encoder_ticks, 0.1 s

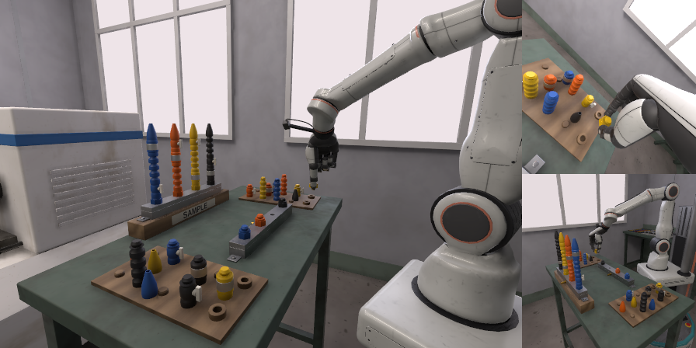R joints 4 -9 124 -54 53 59, 528 -125 899, 1 -1 -100, 59 -81 1, 8, tips 22 44 176, 23 86 178, 9 62 94, -14 58 84, -30 57 75. Torso joints 352. Base. Camera -11 609 1108, 73 -65 -20, -66 -75 1
2098,1943,3462,1432,2656,2719,8,22,44,176,23,86,178,9,62,94,-14,58,84,-30,57,75,352,0,0,2048

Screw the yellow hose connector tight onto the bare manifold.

2048,1854,3519,1469,2662,2642,0,24,61,171,25,68,172,9,62,90,-14,59,81,-30,58,73,352,0,0,2048
